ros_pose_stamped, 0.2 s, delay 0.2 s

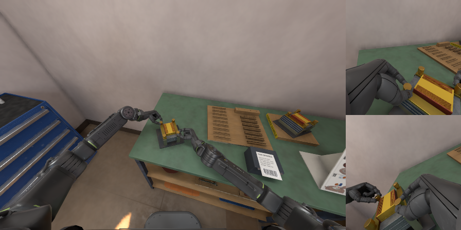R 503 -35 941, 32 91 -26, 94 -34 0, 4, tips 12 27 104, 13 51 105, 6 38 53, -8 35 47, -18 35 43. L 578 74 943, -25 -66 -71, -93 35 0, 5, tips 13 -27 104, 13 -51 106, 5 -38 53, -8 -35 48, -18 -34 44. Base. Head 0 46. Camera 134 -1 1464, 69 0 -72, 0 -100 0
right_pose: {position: {x: 0.5029, y: -0.0349, z: 0.9406}, orientation: {x: -0.648, y: -0.457, z: -0.498, w: 0.350}}
right_gripper: {position: 0.0041}
right_thumb: {thumb_x: 0.0122, thumb_y: 0.0274, thumb_z: 0.1037}
right_index: {index_x: 0.0131, index_y: 0.0506, index_z: 0.1047}
right_middle: {middle_x: 0.0058, middle_y: 0.0377, middle_z: 0.0531}
right_ring: {ring_x: -0.0081, ring_y: 0.0355, ring_z: 0.0468}
right_little: {little_x: -0.0184, little_y: 0.0352, little_z: 0.0426}
left_pose: {position: {x: 0.5784, y: 0.0736, z: 0.9434}, orientation: {x: 0.525, y: -0.760, z: 0.216, w: 0.315}}
left_gripper: {position: 0.0045}
left_thumb: {thumb_x: 0.0132, thumb_y: -0.0270, thumb_z: 0.1040}
left_index: {index_x: 0.0131, index_y: -0.0506, index_z: 0.1056}
left_middle: {middle_x: 0.0052, middle_y: -0.0376, middle_z: 0.0532}
left_ring: {ring_x: -0.0080, ring_y: -0.0345, ring_z: 0.0477}
left_little: {little_x: -0.0178, little_y: -0.0337, little_z: 0.0438}
base: {forward: 0.0000, left: 0.0000, turn_left: 0.000}
head: {pan: 0.000, tilt: 0.800}

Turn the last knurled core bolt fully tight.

right_pose: {position: {x: 0.5031, y: -0.0336, z: 0.9411}, orientation: {x: -0.686, y: -0.396, z: -0.528, w: 0.306}}
right_gripper: {position: 0.0000}
right_thumb: {thumb_x: 0.0178, thumb_y: 0.0564, thumb_z: 0.0897}
right_index: {index_x: 0.0189, index_y: 0.0242, index_z: 0.0901}
right_middle: {middle_x: 0.0058, middle_y: 0.0378, middle_z: 0.0531}
right_ring: {ring_x: -0.0082, ring_y: 0.0347, ring_z: 0.0474}
right_little: {little_x: -0.0181, little_y: 0.0352, little_z: 0.0426}
left_pose: {position: {x: 0.5790, y: 0.0729, z: 0.9435}, orientation: {x: 0.445, y: -0.810, z: 0.182, w: 0.335}}
left_gripper: {position: 0.0000}
left_thumb: {thumb_x: 0.0161, thumb_y: -0.0562, thumb_z: 0.0901}
left_index: {index_x: 0.0195, index_y: -0.0192, index_z: 0.0883}
left_middle: {middle_x: 0.0052, middle_y: -0.0376, middle_z: 0.0531}
left_ring: {ring_x: -0.0080, ring_y: -0.0346, ring_z: 0.0474}
left_little: {little_x: -0.0175, little_y: -0.0337, little_z: 0.0438}
base: {forward: 0.0000, left: -0.0001, turn_left: 0.000}
head: {pan: 0.002, tilt: 0.799}
